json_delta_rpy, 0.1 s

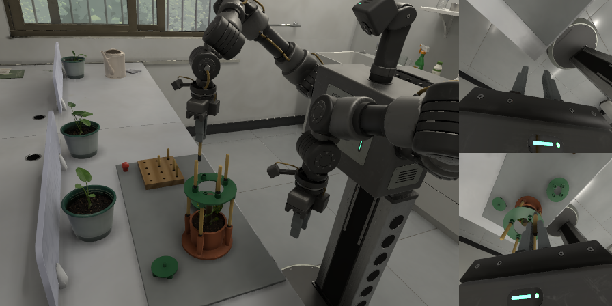R 528 -129 341, 0 0 -100, -64 -77 0, 9. L 390 200 247, 0 0 -100, -87 -50 0, 30. Base. Camera 814 666 773, -38 -78 -49, -92 39 8

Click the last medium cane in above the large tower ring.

{"right": {"position": {"x": -1.0, "y": 6.8, "z": -4.7}, "grip": 0.00}}
